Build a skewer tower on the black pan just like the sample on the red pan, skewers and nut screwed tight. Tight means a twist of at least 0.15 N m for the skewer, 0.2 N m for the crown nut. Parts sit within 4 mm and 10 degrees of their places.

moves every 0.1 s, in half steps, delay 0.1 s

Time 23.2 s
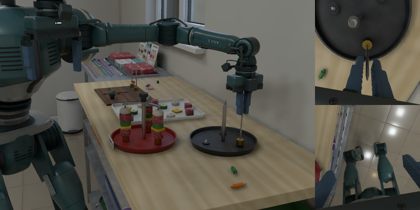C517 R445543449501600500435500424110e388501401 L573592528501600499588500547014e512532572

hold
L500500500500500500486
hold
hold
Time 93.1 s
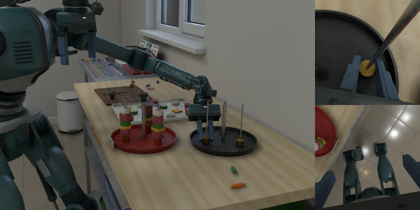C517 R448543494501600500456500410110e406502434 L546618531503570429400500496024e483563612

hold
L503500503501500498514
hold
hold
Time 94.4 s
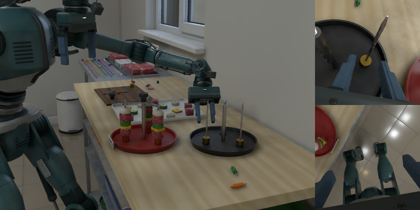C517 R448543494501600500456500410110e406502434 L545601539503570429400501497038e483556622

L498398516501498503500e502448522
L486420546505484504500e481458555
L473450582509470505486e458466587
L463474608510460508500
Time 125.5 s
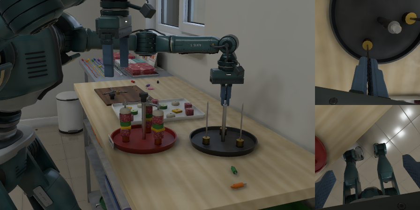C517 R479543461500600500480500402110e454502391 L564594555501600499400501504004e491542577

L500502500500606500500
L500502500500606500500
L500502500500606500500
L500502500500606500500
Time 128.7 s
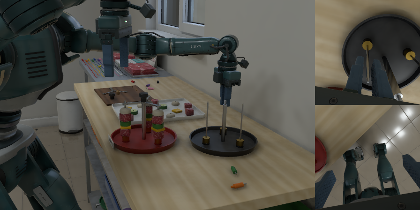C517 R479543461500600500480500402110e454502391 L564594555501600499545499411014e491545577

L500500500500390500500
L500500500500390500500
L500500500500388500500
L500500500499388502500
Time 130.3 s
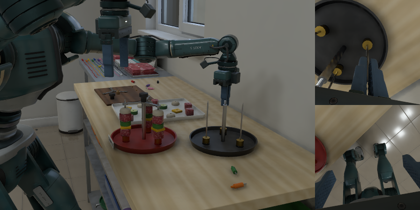C517 R479543460501600500480500402110e454502391 L564594555501600499559500581004e491548576

L500500500500544500500
L500500500500584500500
L500500500500602500500
L502500501500606500500
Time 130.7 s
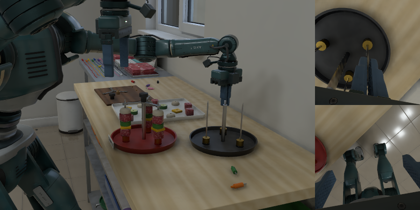C517 R479543461500600500481500402110e454502391 L564594555501600499587500550004e491547576

L502500501500606500500
L500500500501606498500
L500500500501606498500
L502502501500608500500
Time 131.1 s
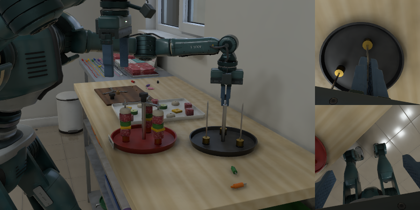C517 R479543461500600500480500402110e454502391 L564594555501600499597499474004e491546576

L502502501501608498500
L500502500501606498500
L502502501501606498500
L500502500500606500500
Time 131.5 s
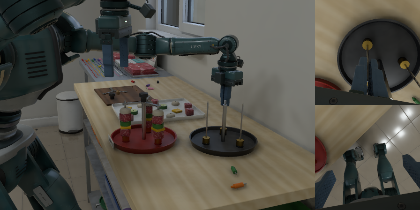C517 R479543461501600500480500402110e454502391 L564594555500600499550499413004e491545576

L500502500500606500500
L500502500500608500500
L500502500500608500500
L500502500500606500500
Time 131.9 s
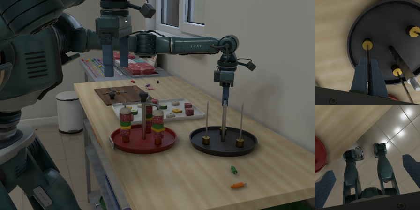C517 R479543461501600500480500402110e454502391 L564594555500600499473499404004e492544577

L502502501500606500500
L502502501500600500510
L499502502500564500500
L499500502
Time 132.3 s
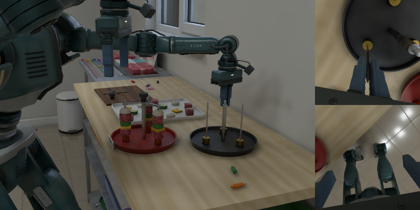C517 R479543460501600500480500402110e454502391 L564594555500600499416500446012e492543577

hold
L501498498500500500500
hold
hold
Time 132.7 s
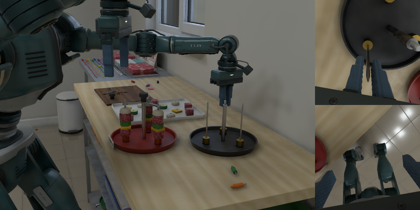C517 R479543461500600500480500402110e454502391 L564594555500600499413500450014e491543577

hold
L497504501497494497530
L497506501494488493500
L494512504490480492500
L492518503485470488500
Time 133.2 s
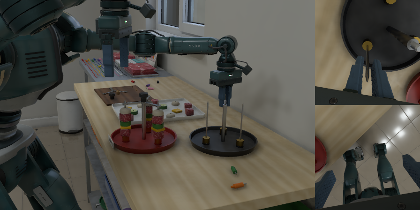C517 R479543461500600500481500402110e454502391 L563595555503600497416501446014e490544579

L492526505481458482500
L492528505479450477500
L490530503480446475500
L492532499480446473500
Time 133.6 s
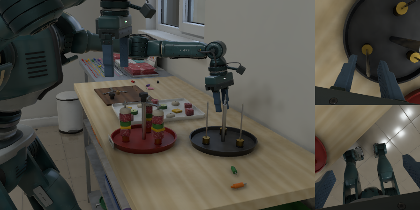C517 R479543461500600500481500402110e454502391 L562599556518598488435502424039e483549592

L496536499483448472500
L501540496484452468500
L507542494487462467500
L511542494487474467500
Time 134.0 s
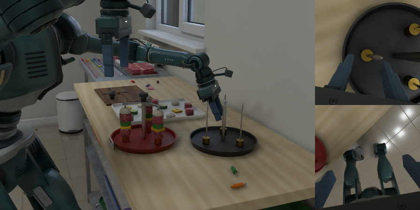C517 R479543461500600500480500402110e454502391 L561607556543589487468502405044e473554601

L515538495489484468500
L517536496493492469500
L514528497495498474500
L510520497496500483500
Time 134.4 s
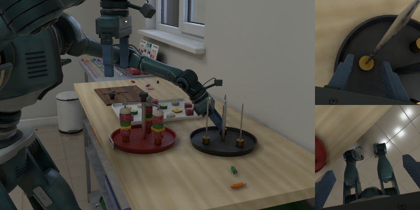C517 R479543461500600500480500402110e454502391 L564615555564576488482500402044e468560604

L504510500
hold
L500500500501500498500
hold
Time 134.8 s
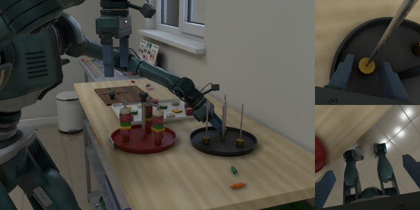C517 R479543461500600500480500402110e454502391 L565618555570571487482499402044e467562604

L500500500500500500500
hold
hold
L502500501500500500490
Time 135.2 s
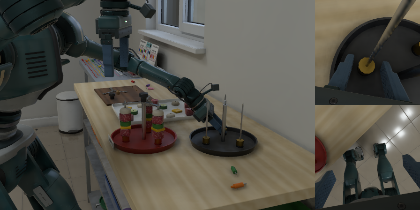C517 R479543461500600500480500402110e454502391 L565618555570570487482499402044e467562604

L504498501500500500460
L504498501500500500461
hold
hold
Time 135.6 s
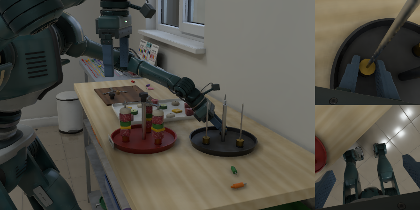C517 R479543461501600500481500402110e454502391 L566618555570570487482500402024e467562603

hold
hold
L500500500500506500500
L500502500500516500500
L499502497500524500500
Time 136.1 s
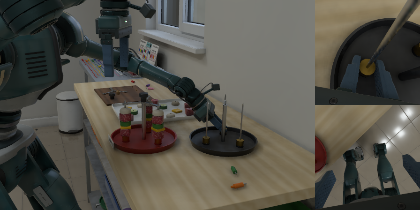C517 R479543461501600500481500402110e454502391 L566618555570570486481499402024e467562604

L499502497500530500500
L499502497500534500500
L498502499500534500500
L498502499502534501500
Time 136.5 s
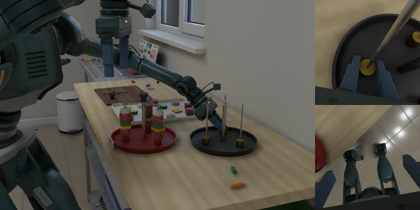C517 R479543461501600500481500402110e454502392 L566618555566570471461499408024e467559605

L498502499502534501500
L498502499502534501500
L498502499502534501500
L498502499503528499500
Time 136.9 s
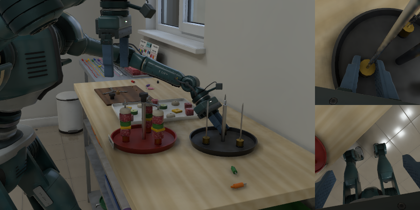C517 R479543460501600500480500402110e454502391 L566618554557570456440499420024e468558605

L499502502501522498500
L499502502
hold
hold
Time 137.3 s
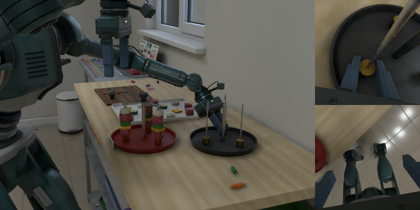C517 R479543460501600500480500402110e454502391 L566618554550570448428500430024e468560603

L499502502502502501514
hold
hold
L501498498
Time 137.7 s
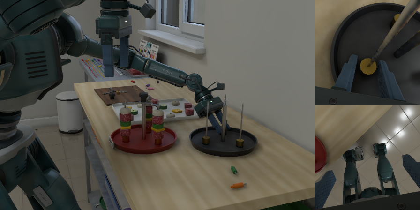C517 R479543461500600500481500402110e454502391 L565618554549570449428500431037e469560603

L497490503
L490478509
L482454519
L477428526
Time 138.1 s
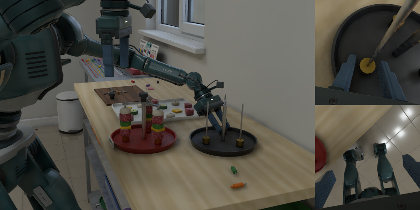C517 R479543461500600500480500402110e454502391 L565616555549570449428500431038e468559604

L477406526
L483396517
L489392511
L495392509
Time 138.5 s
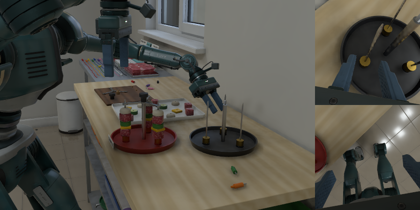C517 R479543461500600500481500402110e454502391 L560597560550570449428500431038e462550612

L488420525499490502506
L475468559500472504500
L468514584502460505500
L466542594502456505500
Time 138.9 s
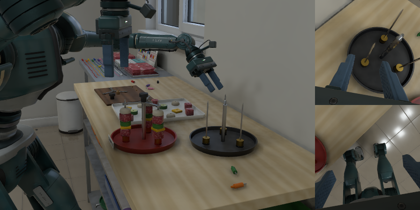C517 R479543460500600500480500402110e454502391 L557581566553571454435499424044e456543616

L463554595504454506500
L463554595503452508500
L463554595502452507500
L463556595502452505500
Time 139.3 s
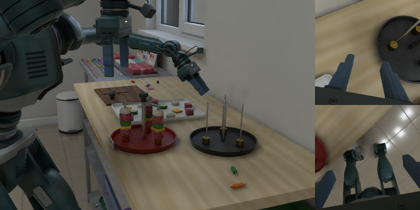C517 R479543461500600500481500402110e454502391 L549591587562575475464499407044e444538622

L463560591504454506500
L464560583502456507500
L472554566502462505500
L481542544500472504500
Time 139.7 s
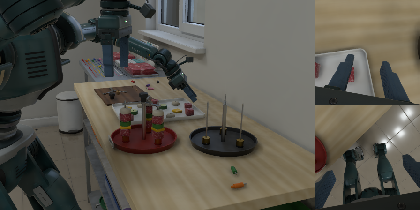C517 R479543461500600500480500402110e454502391 L541604606563578498497499400044e438535624

L491526522501484503500
L496510509
hold
hold
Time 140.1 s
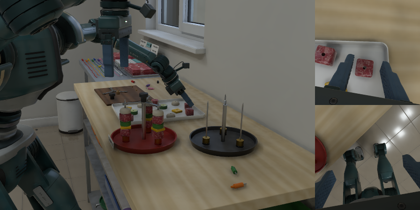C517 R479543461500600500480500402110e454502391 L539610612561579507511500401044e438536624

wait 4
L501500498
hold
hold
hold
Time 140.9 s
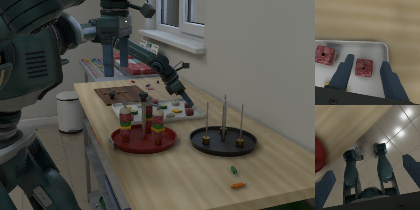C517 R479543461500600500480500402110e454502391 L539610612561579507511501401044e438536624

L501506503498494499500
L501516503498490499500
L501532503498490499500
L500542500500494500500
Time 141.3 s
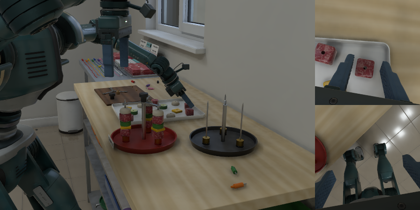C517 R479543461501600500481500402110e454502391 L539612613561579509515499401044e439536624

L500538500500496500500
L500526500
L499514502
L500504500
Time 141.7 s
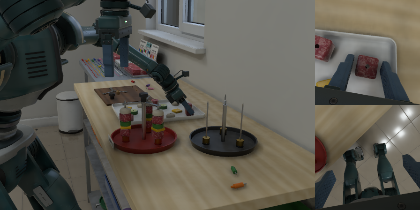C517 R479543461500600500481500402110e454502391 L539619613561579510518499402044e442539623

hold
L500498500500500500484
L500500500
hold
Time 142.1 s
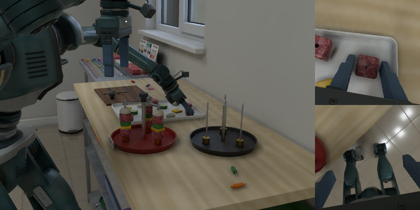C517 R479543461500600500480500402110e454502391 L539619613561579510518499402037e442540623

hold
hold
hold
L500486500
L501468498
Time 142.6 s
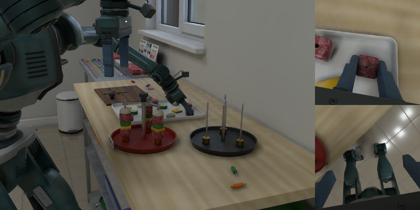C517 R479543461500600500480500402110e454502391 L539619613561579510518499402030e442540623

L502448494
L503440486500498500500
L513442460500492500500
L521450435500488500500
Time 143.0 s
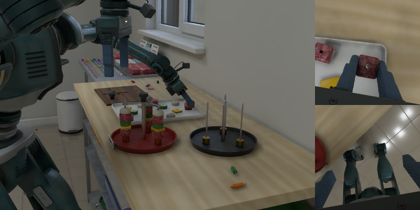C517 R479543461500600500480500402110e454502391 L540608610561579511519499402030e439537623

L527454418500486500500
L529454415500484500500e552524482
L529456415500484500500
L529456415502484501500
